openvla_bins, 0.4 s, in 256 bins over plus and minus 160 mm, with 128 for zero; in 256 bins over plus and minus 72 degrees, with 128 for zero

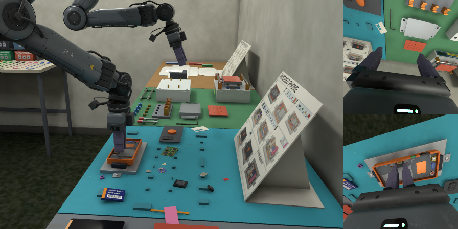R -164 103 1010, -1 95 31, 13 -31 94, 15. L 46 -226 1331, 34 90 27, 7 -31 95, 94. Base. Camera 458, 1 -95 -31

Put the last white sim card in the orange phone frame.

151 122 121 128 109 121 40 128 128 128 128 128 128 255 128 128 128
